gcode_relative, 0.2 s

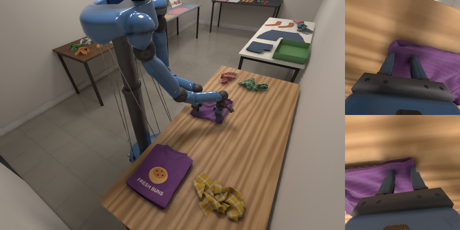R 541 -44 824, 1 0 -100, -40 -92 -1, 43. L 367 24 824, 0 0 -100, 40 91 0, 43. Base. Camera 321 -1054 1798, -10 72 -68, 99 10 -4

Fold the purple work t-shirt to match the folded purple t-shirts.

T1 G91 G1 X-0.1 Y0.0 Z-0.5 A0.0 B0.0 C0.0 S37.4
T2 G91 G1 X0.0 Y-0.2 Z-1.5 A-0.1 B0.0 C0.0 S37.3
